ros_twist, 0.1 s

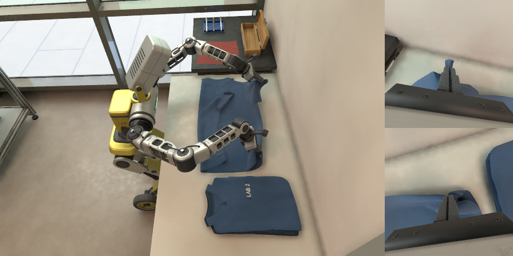R 621 -234 873, 49 -1 -87, -2 -100 0, 2. L 690 194 942, 77 -2 -63, -2 -100 0, 3. Base. Camera 372 -952 1959, -5 62 -78, 100 1 -6

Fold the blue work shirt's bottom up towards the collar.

right_twist: {linear: {x: -0.047, y: 0.003, z: 0.026}, angular: {x: -0.05, y: -0.05, z: 0.00}}
right_gripper: {position: 0.000}
left_twist: {linear: {x: -0.106, y: -0.001, z: 0.045}, angular: {x: 0.03, y: 0.08, z: -0.01}}
left_gripper: {position: 0.000}
cmd_vel: {linear: {x: 0.000, y: 0.000}, angular: {z: 0.00}}
